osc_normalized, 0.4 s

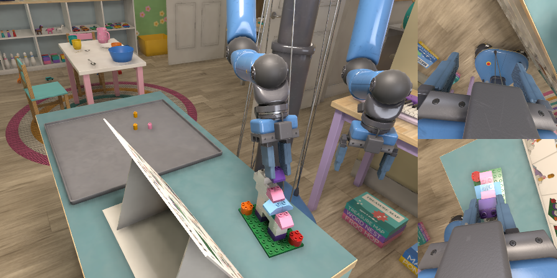R 626 29 975, 33 26 -91, 62 -79 0, 30. L 491 228 935, 0 0 -100, 0 -100 0, 94. Base. Camera 1198 21 1394, -82 -23 -53, -29 96 4

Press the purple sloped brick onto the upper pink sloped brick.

[-0.018, -0.014, -0.119, 0.000, 0.000, -0.014, 1.00, 0.000, 0.000, 0.000, 0.000, 0.000, 0.000, -1.00, 0.000, 0.000, 0.000]
